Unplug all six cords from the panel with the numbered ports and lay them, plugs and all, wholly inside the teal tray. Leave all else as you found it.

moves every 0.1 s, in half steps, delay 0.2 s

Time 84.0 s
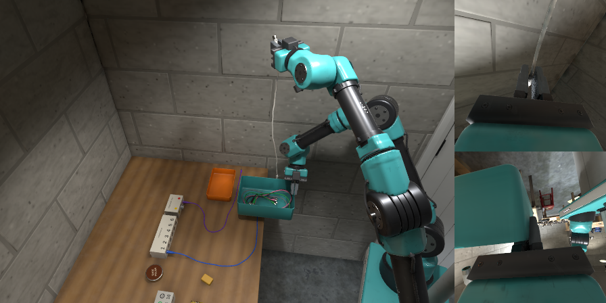C544 R568776468491577436599500485003 L535607474463507593408508462011

hold
hold
hold
hold
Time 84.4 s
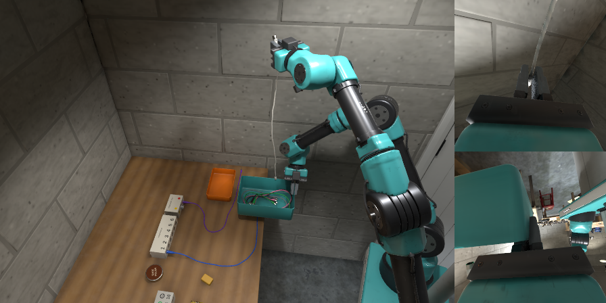C544 R568776468491577436599500485003 L535607474464507593407509463011

hold
hold
hold
hold
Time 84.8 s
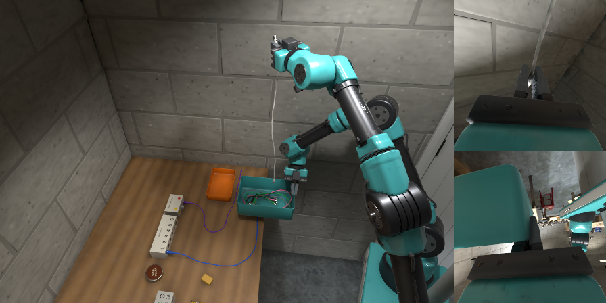C544 R568776468491577436599500485003 L535607474464507593407509463011

hold
hold
hold
hold
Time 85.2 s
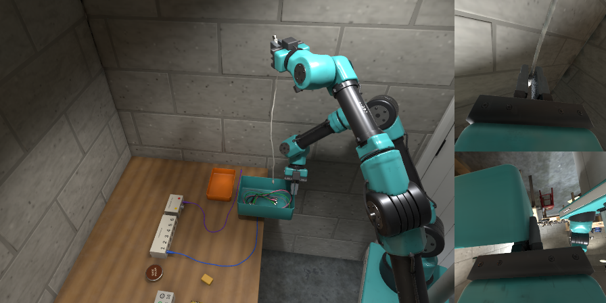C544 R568776468491577436599500485003 L535607474464507593407508463011

hold
hold
hold
hold
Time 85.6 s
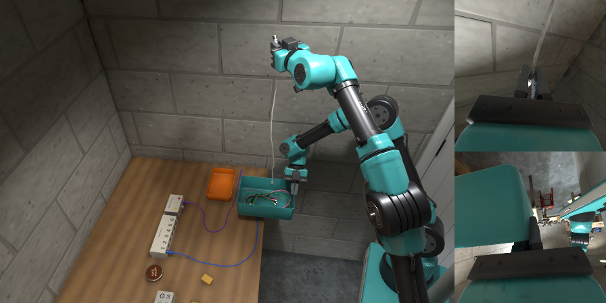C544 R568776468491577436599500485003 L535607474464507593407508463011

hold
L500502500
L500516502493500497500
L499534504487500495500
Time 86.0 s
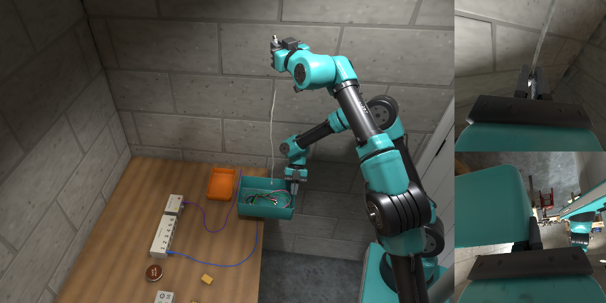C544 R568776468491577436599500485003 L535608474464507593407509463011

L497556507477500491500
L494576511473500488500
L488586531477500491500
L482584549487500495500
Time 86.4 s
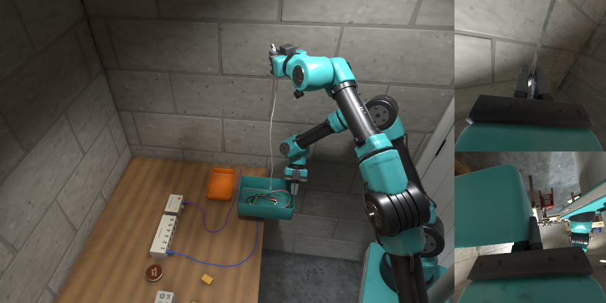C544 R568776468491577436599500485003 L534619476465523591408509462011

L474574569502502500500
L470558578517502504500
L466550587528500506500
L461544584530500508500
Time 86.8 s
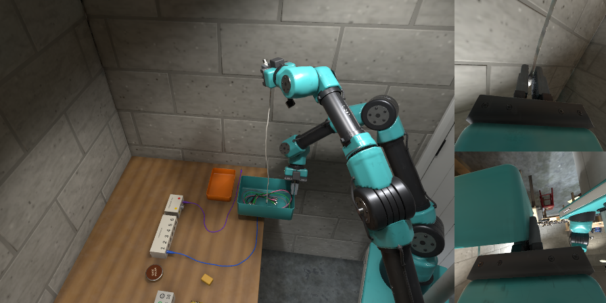C544 R568776468491577436599500485003 L529636490466524591408510463011

L453556567523498501500
L449566546514494491500
L450566513500492482500
L457564483487490476500
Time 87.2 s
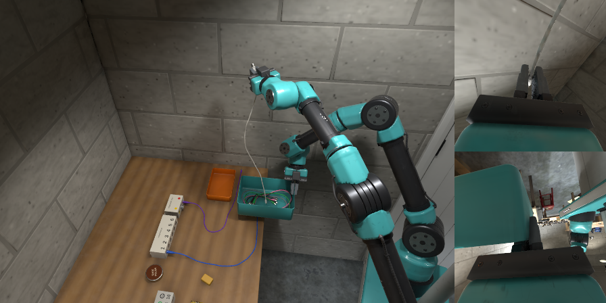C544 R568776468491577436599500485003 L519648505464509593409516463011

L467552462478490476500
L472550457474490475500
L477546450474490475500
L480540445474490475500
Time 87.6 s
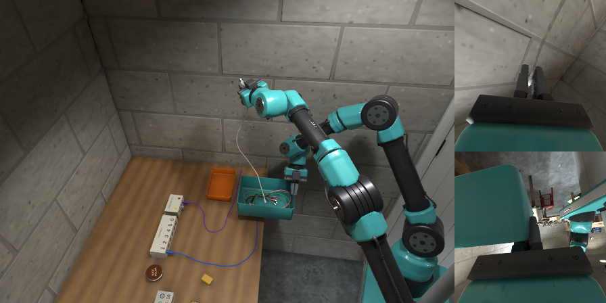C544 R568776468491577436599499485003 L511661499460528587416527453011

L484536444472490475500
L488534443473490477500
L491530439473490477500
L493530438473488477500
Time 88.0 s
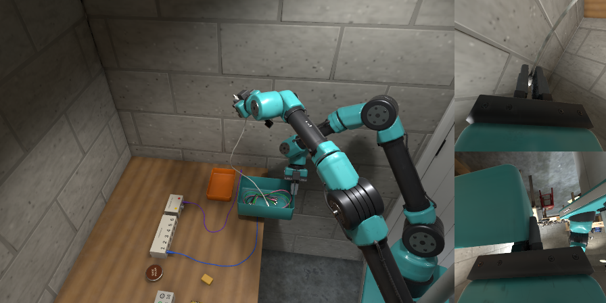C544 R568776468491577436599499485003 L507669486461552576425531441011

L497530437475488477500
L500532434475486477500
L507536439476486476500
L515540439480484476500
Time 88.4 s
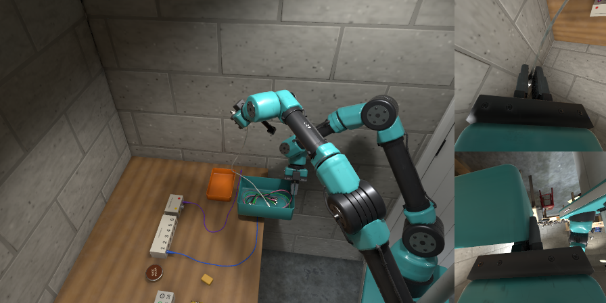C544 R568776468491577436599499485003 L506676472465571561437530429011

L526544441482480475500
L535550443487478476500
L543552452491476477500
L550554456495474477500
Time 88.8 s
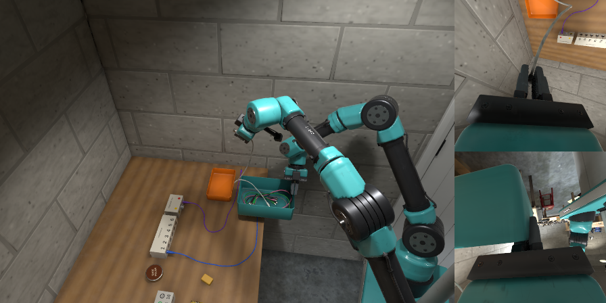C544 R568776468491577436599499485003 L511686459472584546454531417011

L560558464497472478500
L568558473499472478500
L577556489499474478500
L585554504499474478500
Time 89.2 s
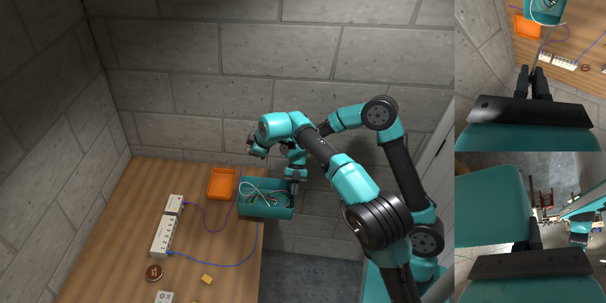C544 R568776468491577436599499485003 L524699451478589539478535409011

L591548525500478480500
L589538540500482482500
L581538554499480484500
L563542562499478484500
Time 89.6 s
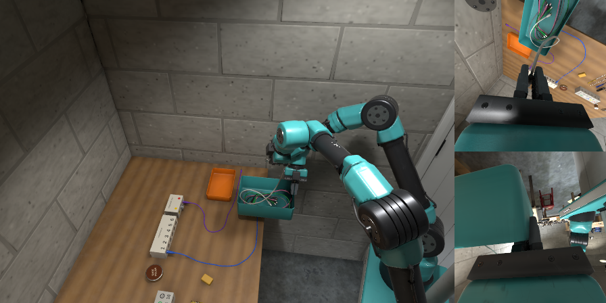C544 R568776468491577436599499485003 L544710456485592536500536407011

L521550567499476484500
L473554563497474486500
L436552553495474489500
L415546541496474491500
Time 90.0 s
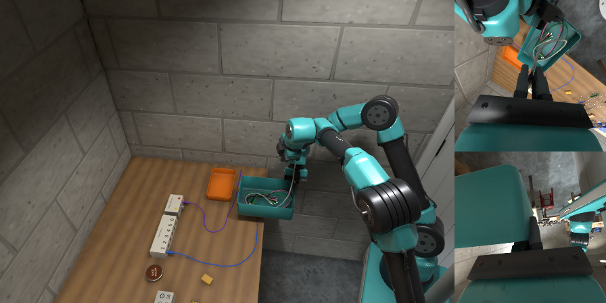C544 R568776468491577436599500485003 L549720470490594531521533408011

L406544531494476493500
L403544525495476495500
L401542517495476497500
L403542507495478497500
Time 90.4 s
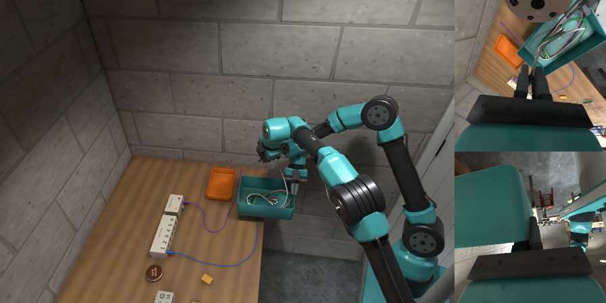C544 R568776468491577436599500485003 L529730477491596525541527413011

L410544489495476495500
L425546475494474493500
L475550469494472493500
L529556471494470491500
